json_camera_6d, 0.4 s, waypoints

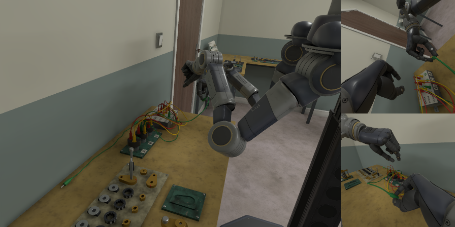R 161 -75 1093, -15 92 -36, -95 -23 -19, 1, tips 15 34 124, 16 55 125, 7 45 63, -10 42 56, -22 42 51. L 70 -140 1012, -52 56 65, -19 66 -73, 8, tips 15 -30 124, 15 -63 125, 7 -44 74, -10 -40 66, -22 -39 59. Base. Camera 1333, 6 -91 -40
{"right": {"position": [0.161, -0.075, 1.093], "rotation": [0.261, -0.315, -0.912, -0.954, -0.232, -0.192], "gripper": 0.001, "thumb": [0.015, 0.034, 0.124], "index": [0.016, 0.055, 0.125], "middle": [0.007, 0.045, 0.063], "ring": [-0.010, 0.042, 0.056], "little": [-0.022, 0.042, 0.051]}, "left": {"position": [0.070, -0.140, 1.012], "rotation": [0.835, 0.501, 0.228, -0.195, 0.656, -0.729], "gripper": 0.008, "thumb": [0.015, -0.030, 0.124], "index": [0.015, -0.063, 0.125], "middle": [0.007, -0.044, 0.074], "ring": [-0.010, -0.040, 0.066], "little": [-0.022, -0.039, 0.059]}, "base": [0.000, 0.000, 0.000]}

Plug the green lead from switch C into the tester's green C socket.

{"right": {"position": [0.125, -0.085, 1.078], "rotation": [0.469, -0.452, -0.759, -0.881, -0.297, -0.368], "gripper": 0.000, "thumb": [0.016, 0.045, 0.121], "index": [0.018, 0.045, 0.121], "middle": [0.007, 0.045, 0.063], "ring": [-0.010, 0.042, 0.056], "little": [-0.022, 0.042, 0.051]}, "left": {"position": [0.080, -0.130, 1.031], "rotation": [0.834, 0.502, 0.230, -0.196, 0.658, -0.727], "gripper": 0.008, "thumb": [0.015, -0.030, 0.124], "index": [0.015, -0.063, 0.125], "middle": [0.007, -0.044, 0.075], "ring": [-0.010, -0.040, 0.066], "little": [-0.021, -0.039, 0.059]}, "base": [0.000, 0.000, 0.000]}
